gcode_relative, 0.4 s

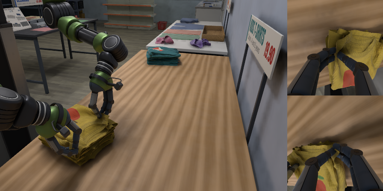R 533 -107 84, 14 30 -94, -13 -94 -32, 0, tips 0 -5 145, 12 3 146, -12 3 147. L 493 65 102, 5 -15 -99, -5 -99 15, 0, tips 0 13 146, 12 -5 148, -12 -5 147. Base. Camera 965 -415 504, -47 76 -45, 85 53 0

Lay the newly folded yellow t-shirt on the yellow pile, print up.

T1 G91 G1 X0.9 Y11.5 Z4.0 A-4.4 B0.1 C1.4 S0.3
T2 G91 G1 X-0.2 Y6.5 Z3.8 A-1.1 B0.2 C0.0 S0.0
